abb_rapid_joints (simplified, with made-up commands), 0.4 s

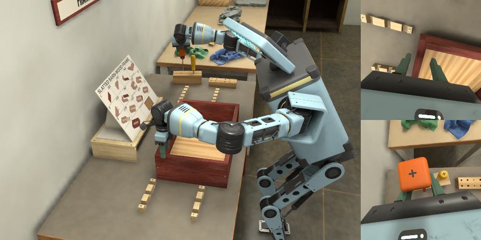R joints 133 48 -100 45 59 -92 81, 621 -650 242, 2 -61 -79, -100 -5 1, 42. L joints 128 41 -95 76 -84 91 27, 609 291 160, 1 -1 -100, -14 -99 1, 50. Torso joints 368. Base. Camera 390 1494 1117, 10 -83 -55, -99 -10 -3
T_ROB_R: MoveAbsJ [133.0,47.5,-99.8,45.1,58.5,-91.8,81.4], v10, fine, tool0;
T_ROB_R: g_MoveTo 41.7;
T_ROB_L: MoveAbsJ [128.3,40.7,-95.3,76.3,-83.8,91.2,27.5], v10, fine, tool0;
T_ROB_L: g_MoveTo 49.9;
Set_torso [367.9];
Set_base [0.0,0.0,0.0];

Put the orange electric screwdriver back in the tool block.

T_ROB_R: MoveAbsJ [132.0,46.0,-99.5,41.6,58.5,-90.2,80.2], v40, fine, tool0;
T_ROB_R: g_MoveTo 31.9;
